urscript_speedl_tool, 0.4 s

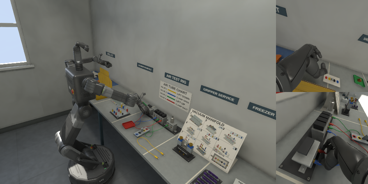R 128 885 1411, 30 90 33, 61 9 -79, 0, tips 15 38 105, 18 61 110, 6 45 63, -10 43 56, -22 42 51. L -336 553 1965, 71 64 -30, -40 1 -92, 11, tips 18 -28 107, 18 -65 108, 6 -43 74, -10 -41 66, -21 -39 60. Base. Camera 924, 1 41 91, 100 -3 0

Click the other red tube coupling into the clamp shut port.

speedl(in_tool([0.010, -0.001, -0.023, 0.00, 0.00, 0.00]), a=5) # right
rq_move(235) # right
set_thumb([0.004, -0.020, 0.004]) # right
set_index([-0.001, 0.013, -0.004]) # right
set_middle([0.000, -0.003, 0.010]) # right
set_ring([0.000, -0.006, 0.010]) # right
set_little([-0.001, -0.003, 0.008]) # right
speedl(in_tool([0.013, 0.023, 0.015, -0.02, -0.02, 0.01]), a=5) # left
rq_move(225) # left
set_thumb([0.000, 0.000, 0.000]) # left
set_index([0.000, 0.000, 0.000]) # left
set_middle([0.000, 0.000, 0.000]) # left
set_ring([0.000, 0.000, 0.000]) # left
set_little([0.000, 0.000, 0.000]) # left
set_base([0.001, 0.000, 0.002])
